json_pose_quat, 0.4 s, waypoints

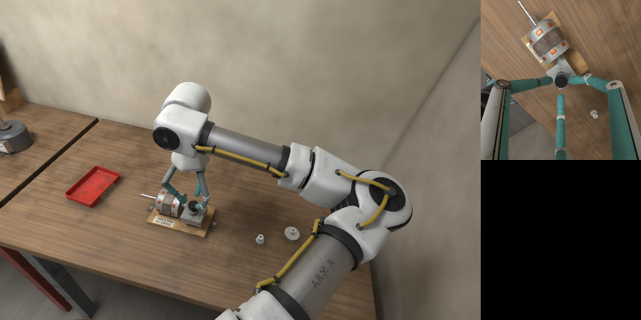R 485 -63 126, 1 0 -100, 40 -92 0, 33, tips 0 -23 198, 20 12 198, -20 11 198. Base. Camera 69 -238 703, 72 11 -68, 23 -97 9
{"arm": {"position": [0.485, -0.063, 0.126], "rotation": [0.000, 0.979, 0.206, 0.006], "gripper": 0.033, "thumb": [0.000, -0.023, 0.198], "index": [0.020, 0.012, 0.198], "middle": [-0.020, 0.011, 0.198]}, "base": [0.000, 0.000, 0.000]}

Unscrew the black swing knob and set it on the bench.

{"arm": {"position": [0.486, -0.063, 0.101], "rotation": [0.000, 0.982, 0.188, -0.002], "gripper": 0.040, "thumb": [0.000, -0.026, 0.200], "index": [0.022, 0.013, 0.200], "middle": [-0.023, 0.013, 0.199]}}
